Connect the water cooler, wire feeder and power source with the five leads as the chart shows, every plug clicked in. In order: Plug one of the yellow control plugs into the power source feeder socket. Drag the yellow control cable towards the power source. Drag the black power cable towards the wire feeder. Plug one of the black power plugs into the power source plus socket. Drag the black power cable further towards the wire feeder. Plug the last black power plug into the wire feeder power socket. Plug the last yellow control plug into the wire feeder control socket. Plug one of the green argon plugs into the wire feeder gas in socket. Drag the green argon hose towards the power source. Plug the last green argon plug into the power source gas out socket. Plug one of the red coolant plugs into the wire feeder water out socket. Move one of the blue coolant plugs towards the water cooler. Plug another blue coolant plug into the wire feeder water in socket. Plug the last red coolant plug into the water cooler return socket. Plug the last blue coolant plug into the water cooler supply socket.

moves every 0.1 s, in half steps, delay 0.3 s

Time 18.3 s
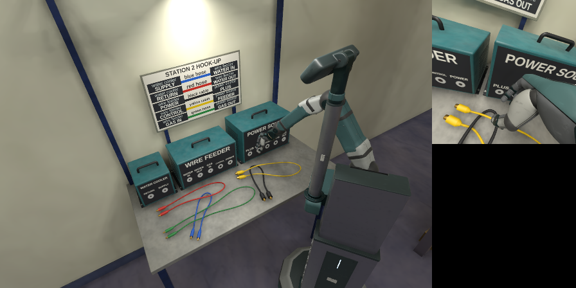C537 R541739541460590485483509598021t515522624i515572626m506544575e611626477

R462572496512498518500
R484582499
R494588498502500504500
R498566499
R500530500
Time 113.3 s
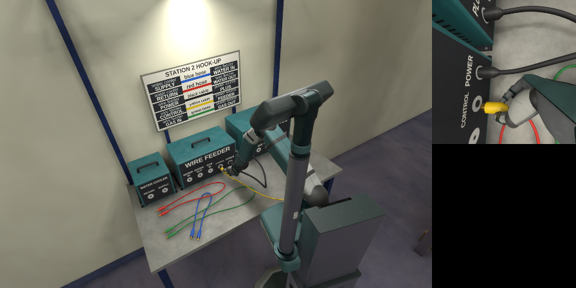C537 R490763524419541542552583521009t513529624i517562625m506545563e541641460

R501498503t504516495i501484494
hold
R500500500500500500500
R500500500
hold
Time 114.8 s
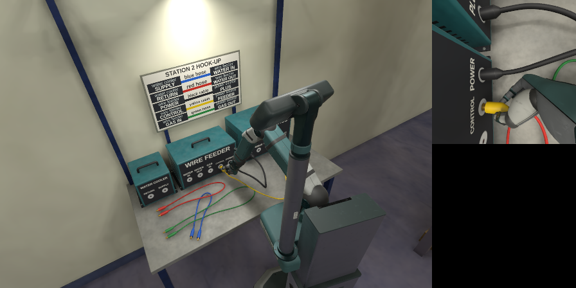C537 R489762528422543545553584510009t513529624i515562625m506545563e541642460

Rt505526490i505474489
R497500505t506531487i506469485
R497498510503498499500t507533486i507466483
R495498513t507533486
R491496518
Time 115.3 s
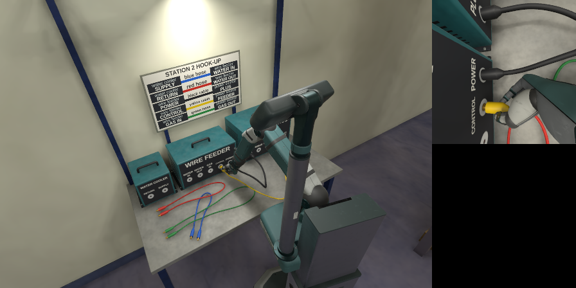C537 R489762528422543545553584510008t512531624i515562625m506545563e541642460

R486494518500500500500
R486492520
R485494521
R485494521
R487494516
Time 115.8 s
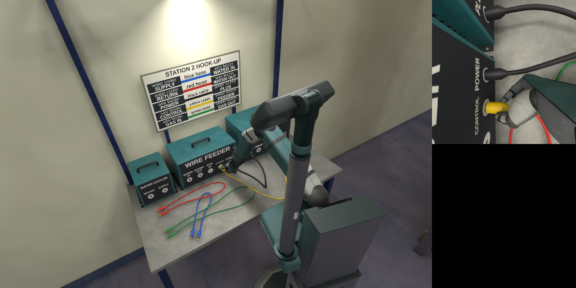C537 R488762530422544544553584511008t510531623i515563625m506545563e541643461

hold
hold
R494496508
R500498500
R502498496
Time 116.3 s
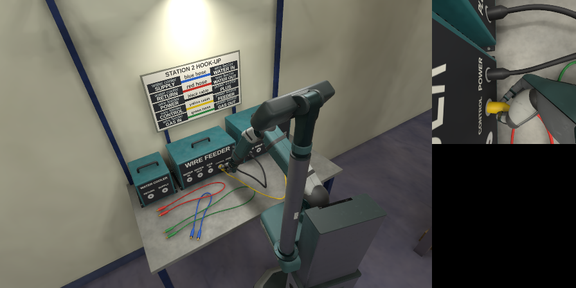C537 R487762531422544544554584510007t510532623i515563625m506545563e541643461

R503498495
hold
hold
Rt505525490i505474489
Rt502509498i502491498
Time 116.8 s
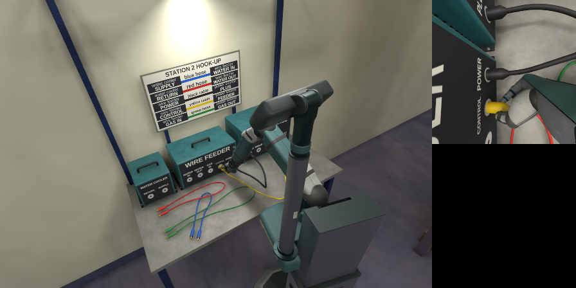C537 R488762531422543544553584511008t511531623i515563625m506545563e541643461

Rt500499500i500501500
Rt500497500i500503500
Rt500495500i500504500
R501500498t502490500i500509499m500498503
Rt503492500i500509499m500497505
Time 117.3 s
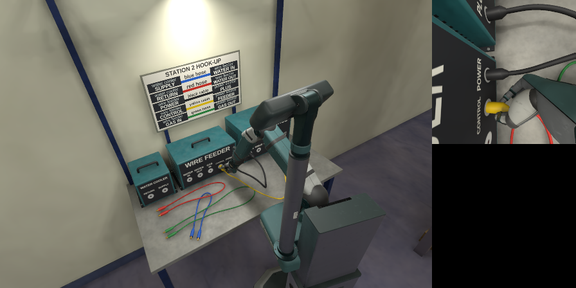C537 R488761531422543545553584511011t511529624i515566626m506545563e541643461

Rt503495501i500505500m500499509
R503498499m500500508
R516484490500502500500t502500500i500499500m500501506
R528468481t501500500
R531450466i500499500
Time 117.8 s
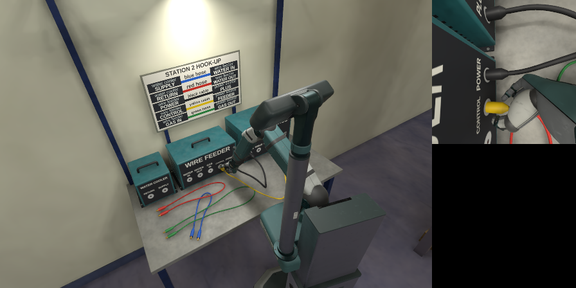C537 R488761530422543545553584511023t514520624i515574625m506543571e541642461

R523442455503494499500m500500501
R500446448506484496500
R474456449512472495500
R456470455514468494500
R447482459515466492500
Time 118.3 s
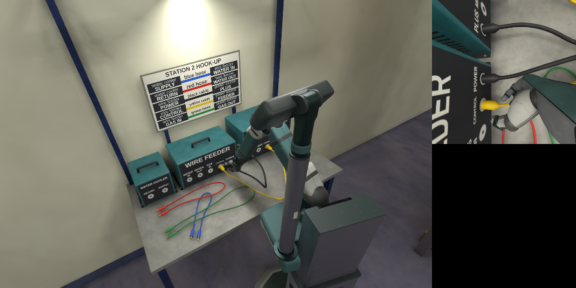C537 R493750521420543542553583515023t515520624i515573625m506543574e547631452

R443486462515466492500
R443486462517466493500
R443486462516466495500
R444486460516466495500
R443488458517466493500
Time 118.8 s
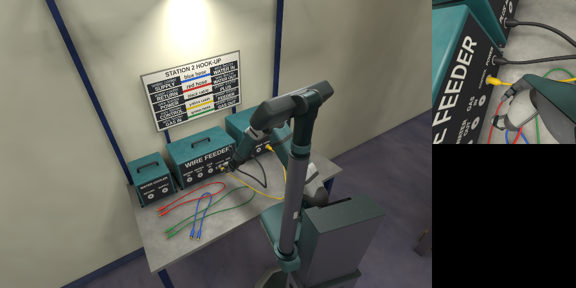C537 R481744510413544523550576542023t515520624i515573625m506543574e545628446

R444490456516466495500
R447492455518468496500
R448494453518468496500
R449494451519466494500
R449496450519468494500
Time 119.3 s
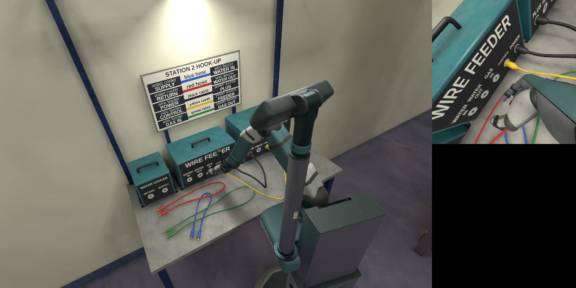C537 R467742499412547504537565566023t515520624i515573625m506543574e540628442

R451498446518468496500
R450502443520468497500
R451504441520468497500
R454506441520468497500
R455506439520468497500
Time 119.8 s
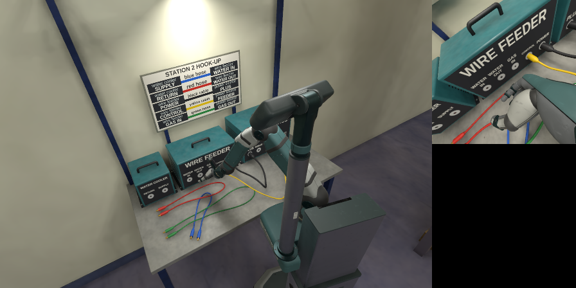C537 R454741485415551487517551584023t515520624i515573625m506543574e536629438

R457508435520468497500
R458510433520468497500
R458512432521468499500
R459514430521468499500
R461516426521468499500
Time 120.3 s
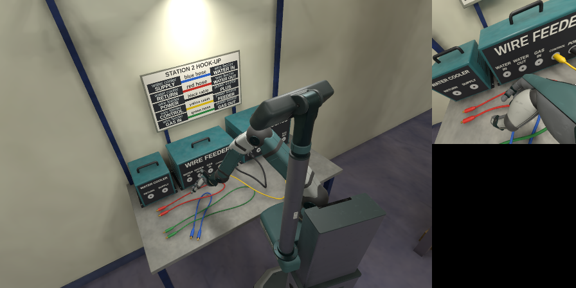C537 R443743469423558473493534594023t515520624i515573625m506543574e530631433

R461516426521470499500
R461516426521470499500
R461518426521470499500
R459520425522470500500
R463532427521470502500
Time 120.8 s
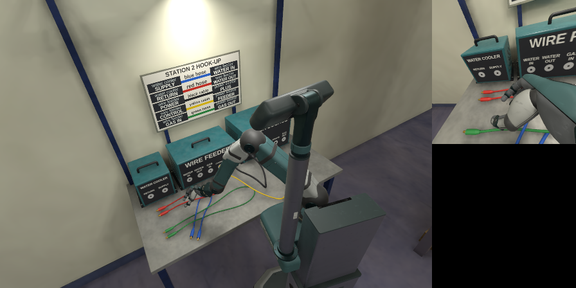C537 R434748450433565464467516593023t515520624i515573625m506543574e523636427

R467546434519474503500
R478568455513484502500
R489576478506492501500
R498552495
R501520498
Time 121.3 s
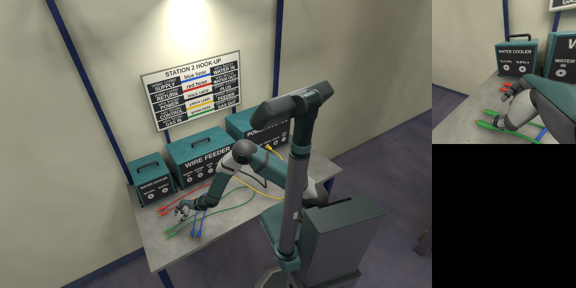C537 R426758434441571461446500584023t515520624i515573625m506543574e513645422

hold
hold
R479516489503494499500t501505500i500495500
R458534476508490497500
R456546476508488497500t500501500i500499500
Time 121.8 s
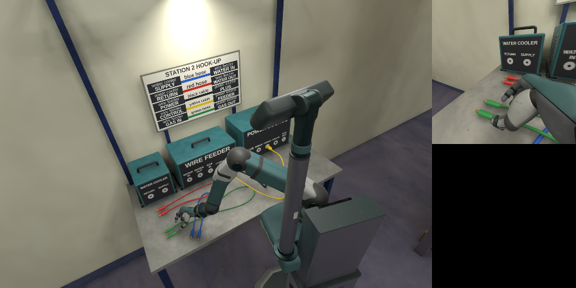C537 R425765433441571461445500583023t515520624i515573625m506543574e510651422

R468546484505492498500t501509498i501491498m500500499
R485542490503496499500t500499500i500499500m500501500
R496536495t501509498i501491498m500500499
R500522500t499497501i499502501m500500501
Rt499498501i499503501
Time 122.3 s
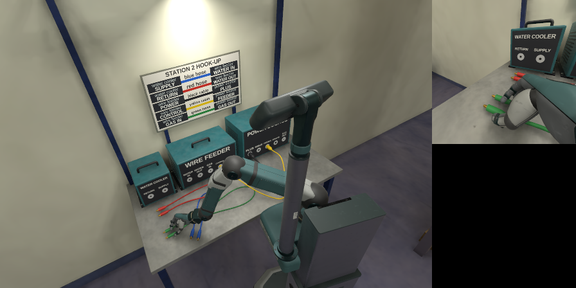C537 R417776428445574460438497579012t516528623i516565625m506543574e504662420

hold
Rt496495501
R502506501t496498501i499498500
Rt497502501i500495500
hold
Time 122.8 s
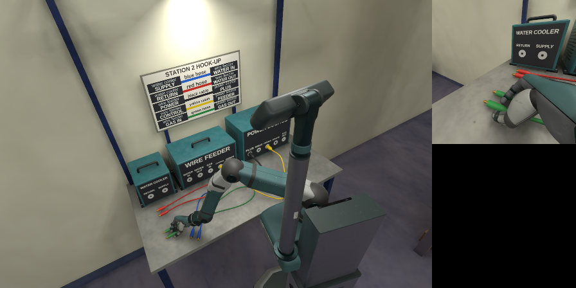C537 R417778428445574460438496579011t518529624i515567625m506543574e503664421

Rt498504500i501494500
Rt497505500i500494500
Rt497505500i500494500
Rt497501499i500497499
Rt498514495i502486494m500500498
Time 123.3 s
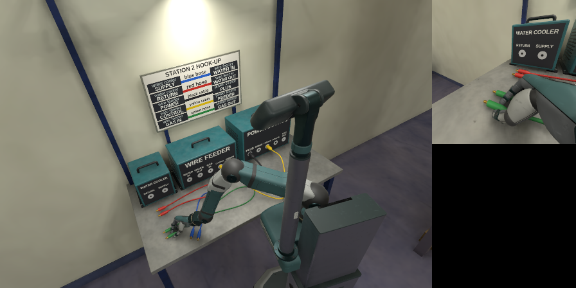C537 R417778428445574460438497579006t518532625i516561626m506543574e503664420

Rt500525490i505475489m500500497
Rt501533485i506471485
Rt501532486m500500497
Rm500500497
Rm500500497
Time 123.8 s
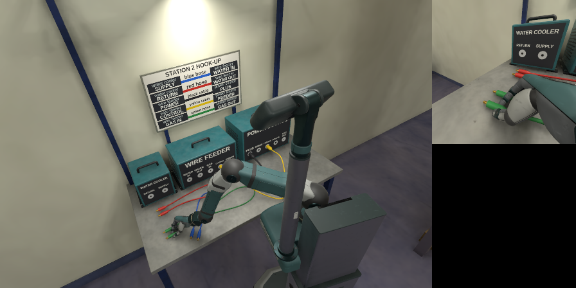C537 R417778428445574460438496579002t518533624i516557625m506544572e503664420

R503490504m500500497
R504470505
R510444507t501530486m500500497
R521428511500502500500t500523491i504479491m500500497
R520442510t499516495i502486495m500500497
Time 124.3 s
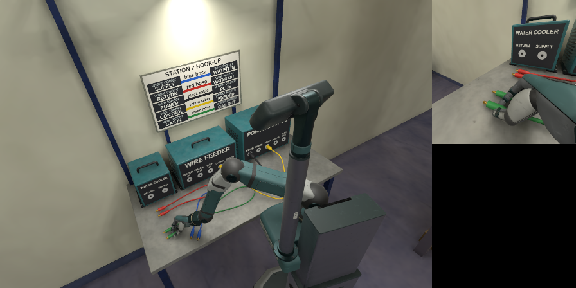C537 R417776428445574461439497579002t518534624i516557625m507544568e504661421

R509472505t499516494i502485494m500500497
R500496500500500500500t500518493i503482493
Rt500514495i502486495m500501498
Rt501514496
hold
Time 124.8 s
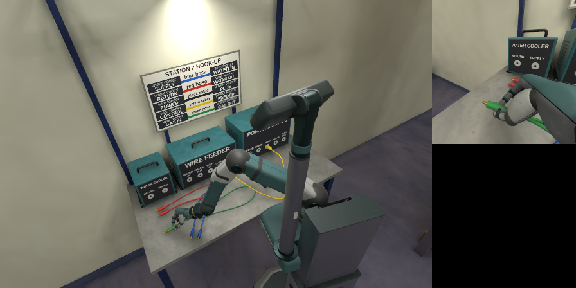C537 R420765430445574461440496580003t516533624i516558625m507544564e509652421

hold
hold
hold
hold
hold
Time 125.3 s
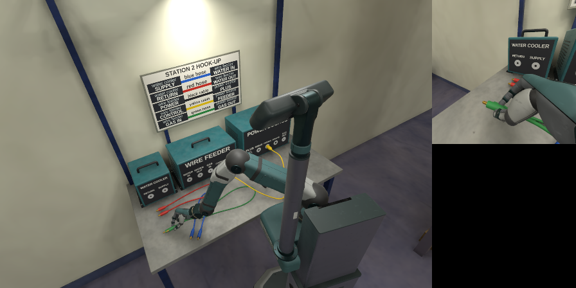C537 R420765430445574461440496580004t516533624i516558625m507545563e508652421

R503500495
R515500470500496500500
R527500442500490500500
R534500425500488500500t502515495i502487495
R533500422500486500500
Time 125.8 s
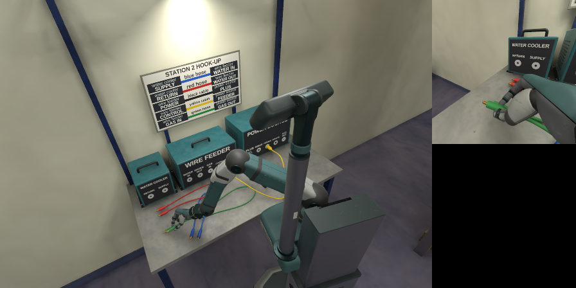C537 R421765428445574461439496579004t516533624i516558625m507545563e509651420

R533502422500486500500
R534500421500486500500
R535498423500486500500
R537498427500486500500
R539498428498486499500t503516494i503485494
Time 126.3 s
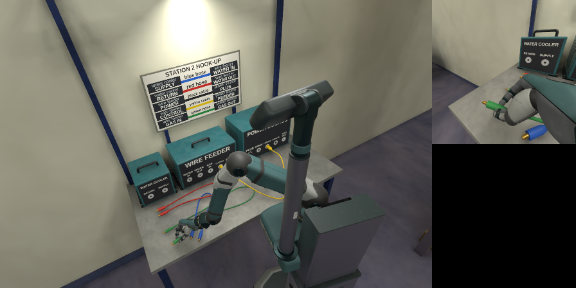C537 R430765408450574455430496571003t516533624i516558625m507545563e509648411

R540496431498486499500t503519493i503482493
R541496433500486500500t504522491i504479491
R543496434500486500500t504525490i505476489
R543494434498486499500t503518494i503482493
R543494437498486499500t502513496i501486495
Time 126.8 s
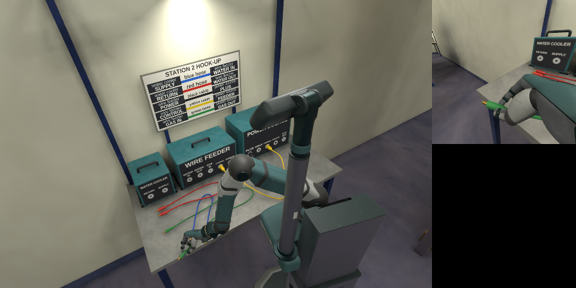C537 R441765391456574449422496562003t517534624i516559625m507545563e511645403

R543494437500486500500
R542494440500486500500
R525496459t503517494i502483493
Rt503520493i503480492
R502500496t504523491i505477490
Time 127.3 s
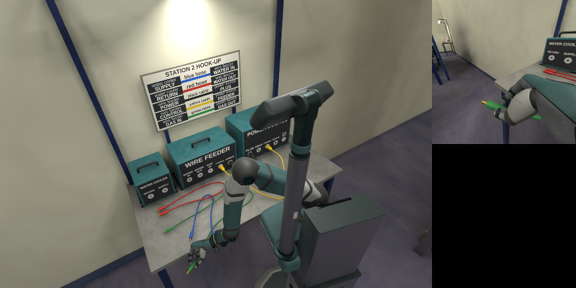C537 R452763375462574444415496552003t517534624i516559625m507545563e514642394

Rt504526489i505474488
R501500498500500500500t504530486i506470485
R509520496500498500500t504530486
R519544494
R526558493500498500500
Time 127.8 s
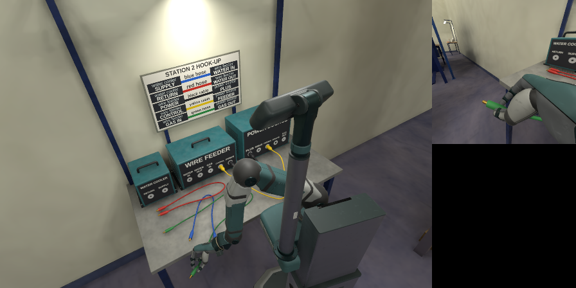C537 R454763373463574443414496551002t518535624i516558625m507545563e515641393

R529562492500498500500t503524490i504475489
R530560490500496500500t503517494i503482493m500501499
R531558489500496500500t502512496i502486495
R532554485501496498500
R532552481499494497500t502513496m500499500
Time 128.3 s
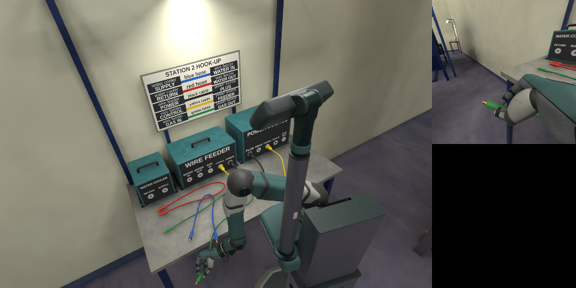C537 R460777371465574442413496549002t518535624i517559626m507545562e507654390

R533548479500494496500
R536544478502492496500
R537540476502492496500
R536538473500492496500
R537536472501492494500
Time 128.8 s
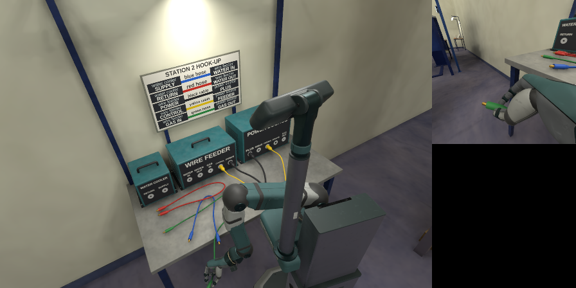C537 R469790366470575441410498544003t518534624i517559626m507545562e503666385

R537536472501490494500
R537534472502490496500
R537534472502490496500
R526524480502492496500
hold
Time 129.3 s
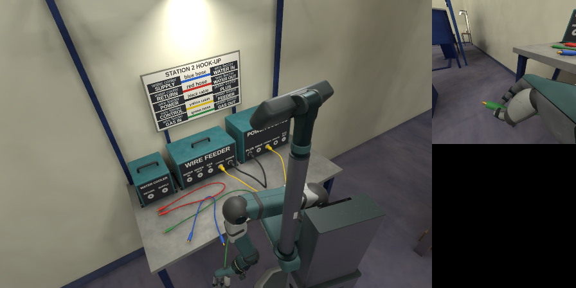C537 R478800359478577440407502537003t518534624i517559626m507545562e503675378

hold
hold
hold
hold
hold
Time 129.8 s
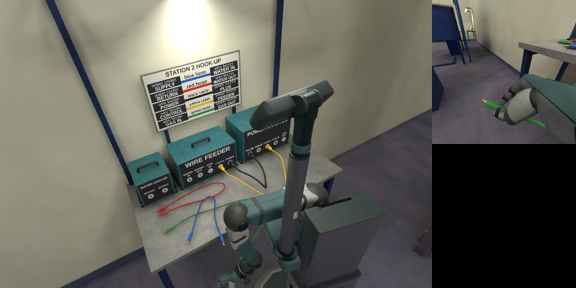C537 R482803357481578440406503534003t519534624i517559626m507545562e503677375

hold
hold
R495460506498504499500
R488418514496506498500
R485396517498508499500t502515495i502484494m500500501
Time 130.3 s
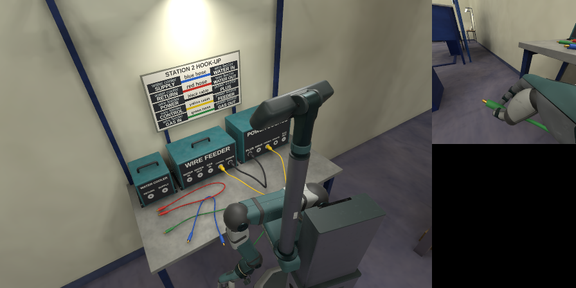C537 R482803357481578440406503534003t519534624i517559626m507545562e503677375

R485398517498508499500t502519493i502481492
R485400517497508496500t503522492i503478491
R485398517497508496500t502520492i503480492
R485396517498508499500t502522491i504479491
R486398520498508499500t501514495i502486495m500500499
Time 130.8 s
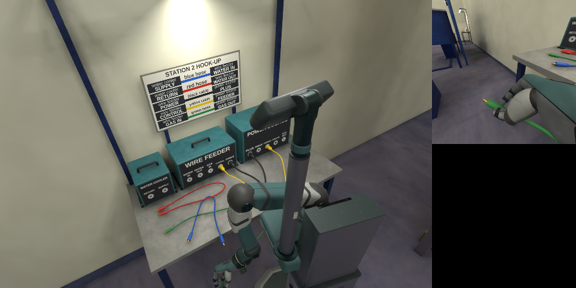C537 R478779361478577440408505540003t519534624i516558625m507545563e511652381

R485402526496512498500t500513496
R485406537493516496500i502486495
R488414554491522495500
R489424566489528495500
R490438578488532494500t500516494i502485494m500500501
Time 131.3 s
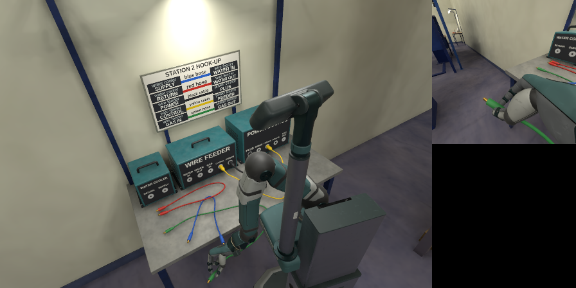C537 R474753367473575439413508548003t520534624i516558625m507545562e529627391

R493450584488534494500t500519493i503482493
R495460589485536495500t501522492i504479491
R495466589485536495500t501524490i505476489
R497468590487536495500t501527488i505473487
R497470590487536495500t502530486i506470485
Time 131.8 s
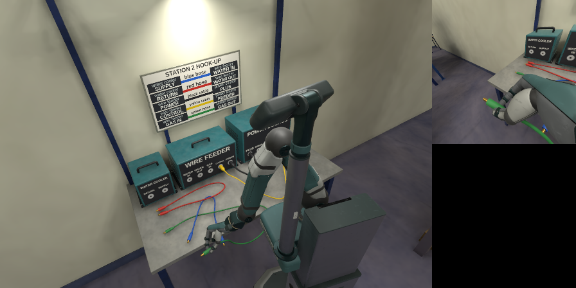C537 R471737386460569440430520569002t519534624i516558625m507545563e546616402

R498474591486538497500
R498478591486538497500
R500486592486538497500t501529487
R503494591486538497500
R505502592485538499500
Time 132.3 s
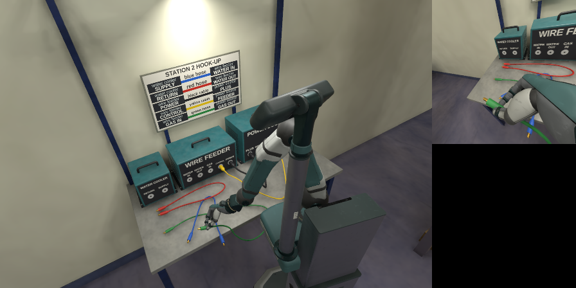C537 R470730409444563447457532584001t520535624i516558625m507545563e555612408

R506510593485538499500
R509518592487536500500
R512526591487536500500
R514530592486538502500
R513530594486538502500
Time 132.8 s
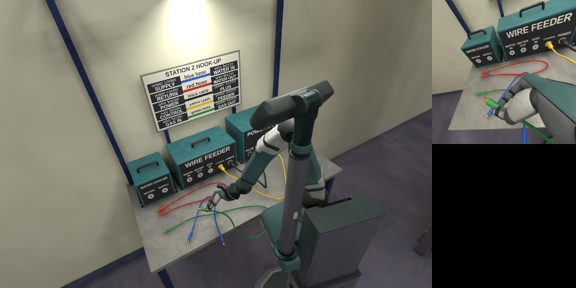C537 R470730431429557459486545588001t520535624i516558625m507545563e554613414

R514530595486538502500
R514532595486538502500
R514532595485538503500
R514532595485538503500t500528487
R516532596485536503500
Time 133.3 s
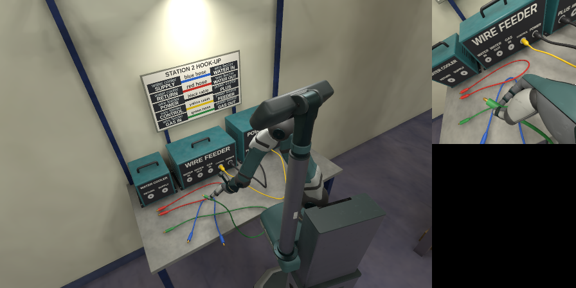C537 R472737454418552477513557581001t520535624i516558625m507545563e548617423

R515532598487536504500
R516532600487538504500
R516532600486538506500
R516532600486536506500
R515532598486536506500
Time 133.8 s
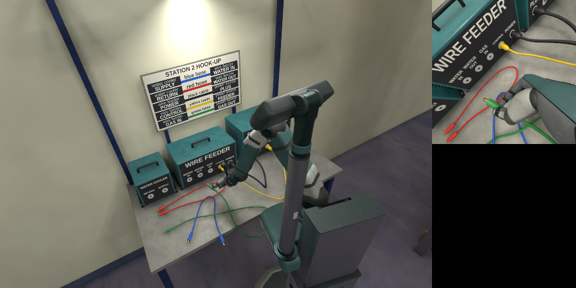C537 R475745479412547499535568564001t520535624i516558625m507545563e542624435

R513532594486534506500
R509534588486532506500
R502534575488528505500
R495534563490524506500t499528487i506470484
R491536549490520506500
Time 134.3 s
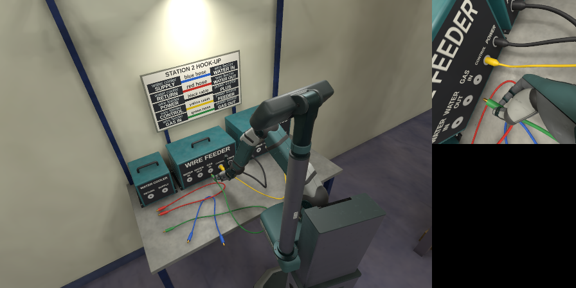C537 R477754503412543520548577542001t520535624i516558625m507545563e539633448

R489534539491518504500
R493522523494512504500
R497508510t499522491i505475489
Rt497514495i503482493m500501499
Rt497511496i503485494
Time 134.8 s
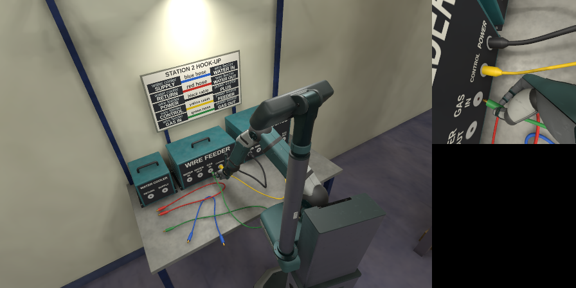C537 R474762516415541531550583526001t519535624i516558625m507545563e535642455

Rt498512496
Rt500513496
hold
Rt503515495i502487495m500499501
R497500501
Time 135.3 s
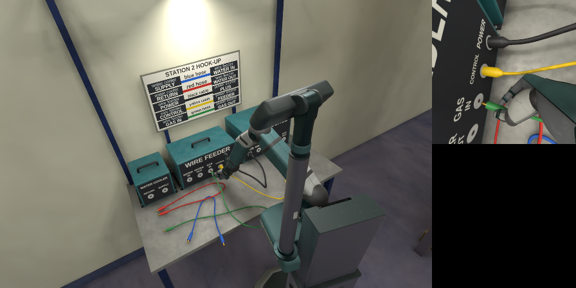C537 R474762516415541532550583526004t515533624i517557625m507546562e535642455

R494500504
R495500506
R496500507
R496500507
R496500507
